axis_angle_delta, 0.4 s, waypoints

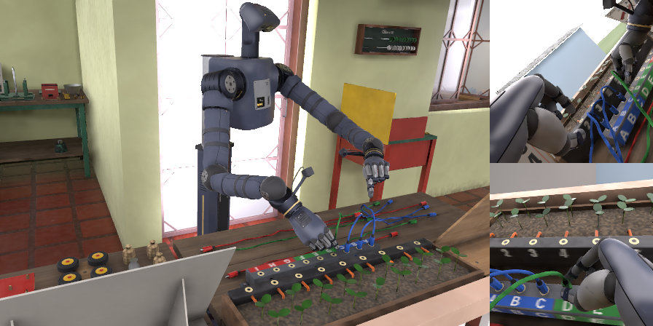R 621 -420 70, 44 53 -72, 77 -64 0, 2, tips 13 35 125, 16 58 127, 7 44 65, -10 42 57, -22 42 52. L 643 -189 155, 30 -57 -77, -18 76 -63, 15, tips 15 -26 124, 15 -68 125, 7 -44 74, -10 -40 66, -22 -39 60. Base. Camera 919 -1349 611, -51 80 -32, 83 55 4

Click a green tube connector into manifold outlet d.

right position: -0.1 0.0 -0.9; rotation: -0.85 0.51 -0.11 0.3; gripper: 0.0; thumb: 0.3 1.2 -0.3; index: 0.2 -1.1 -0.3; middle: 0.0 0.0 -0.1; ring: 0.0 0.0 -0.1; little: 0.1 -0.1 0.0
left position: 0.0 0.0 0.0; gripper: 1.5; thumb: 0.0 0.0 0.0; index: 0.0 0.0 0.0; middle: 0.0 0.0 0.0; ring: 0.0 0.1 0.0; little: 0.0 0.0 0.0
base: 0.0 0.0 0.0
